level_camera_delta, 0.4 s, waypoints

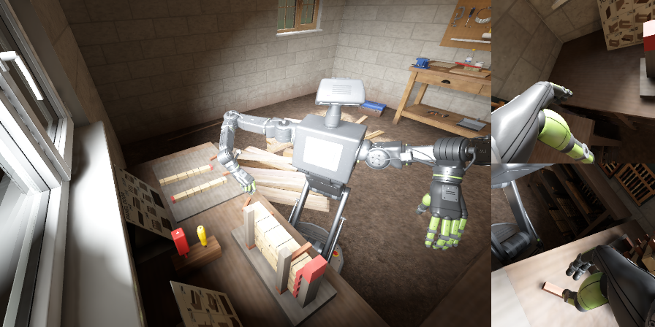R -18 806 867, 1 100 0, 88 -1 -47, 23, tips 15 28 124, 24 66 126, 6 66 125, -10 40 66, -21 39 59. L 490 534 408, 0 100 0, 32 0 95, 96, tips 15 12 123, 21 -106 124, 4 -106 125, -13 -107 122, -28 -104 102. Base. Camera 896, -2 59 81, 100 3 0

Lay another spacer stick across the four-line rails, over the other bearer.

R501568504500489500499t500500500i500500500m500500500r500500499l500500500 L500500500500500500500 B500500500
